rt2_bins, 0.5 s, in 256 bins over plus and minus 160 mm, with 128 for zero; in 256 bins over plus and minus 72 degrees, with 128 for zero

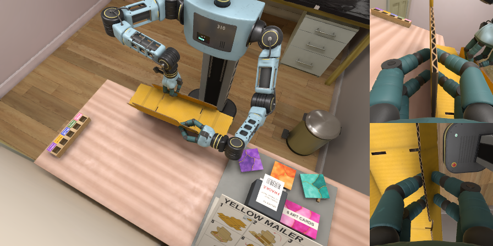R 361 -78 74, -3 1 -100, -100 6 3, 0, tips 19 -6 131, 19 6 130, -19 9 127, -19 -3 130. L 533 69 130, -3 -99 -14, -94 -2 33, 0, tips 19 6 130, 19 -6 130, -19 -6 130, -19 7 129. Base. Camera 888 258 911, -42 -22 -88, -46 89 0

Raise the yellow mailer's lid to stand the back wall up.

0 161 129 120 128 118 128 255 128 128 128 128 128 128 128 128 128 128 128 128 122 128 127 126 92 127 255 128 128 128 128 128 128 128 128 128 128 128 128 128 128 128
